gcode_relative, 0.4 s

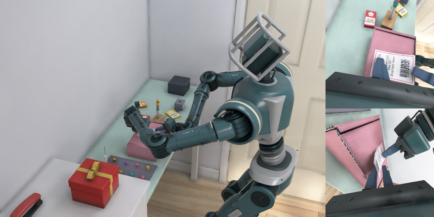R 486 94 107, 89 -11 -44, 46 11 88, 16. L 577 109 91, 13 -56 -82, -97 -22 0, 0. Base. Camera -365 1435 1222, 45 -72 -53, -85 -53 0

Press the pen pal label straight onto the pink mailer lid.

T1 G91 G1 X-17.9 Y-34.3 Z49.3
T2 G91 G1 X-5.3 Y-0.8 Z14.1 A0.0 B0.0 C0.0 S0.1
